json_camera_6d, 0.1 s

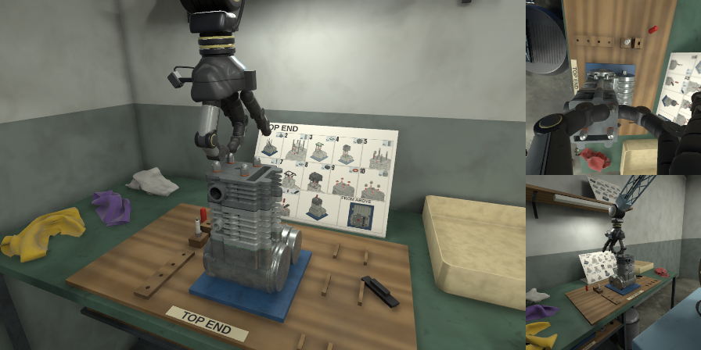R -67 -40 566, 5 91 42, 38 -40 83, 12, tips 0 -17 157, 30 124 157, 0 18 160, -30 125 157. Base. Camera 442, -1 -94 -35
{"arm": {"position": [-0.067, -0.040, 0.566], "rotation": [-0.924, -0.121, 0.363, 0.381, -0.402, 0.833], "gripper": 0.012, "thumb": [0.000, -0.017, 0.157], "index": [0.030, 0.124, 0.157], "middle": [0.000, 0.018, 0.160], "ring": [-0.030, 0.125, 0.157]}, "base": [0.000, 0.000, 0.000]}

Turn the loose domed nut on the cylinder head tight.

{"arm": {"position": [-0.064, -0.037, 0.564], "rotation": [-0.993, -0.027, 0.115, 0.116, -0.423, 0.898], "gripper": 0.013, "thumb": [0.000, -0.019, 0.158], "index": [0.030, 0.124, 0.157], "middle": [0.000, 0.017, 0.160], "ring": [-0.030, 0.125, 0.157]}, "base": [0.000, 0.000, -0.001]}
